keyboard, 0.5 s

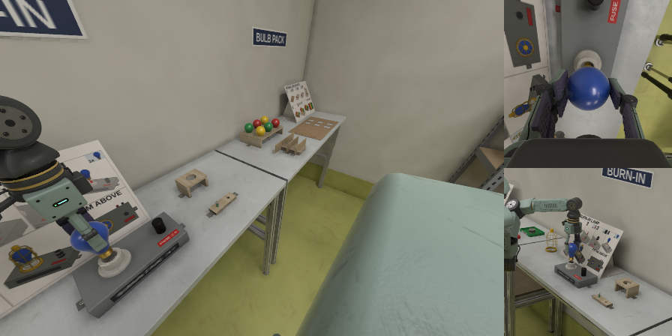R -344 320 214, 0 100 0, 86 0 -52, 58. Base. Camera 485, 0 57 82, 100 0 0

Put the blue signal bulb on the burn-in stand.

> f20 q1 x3
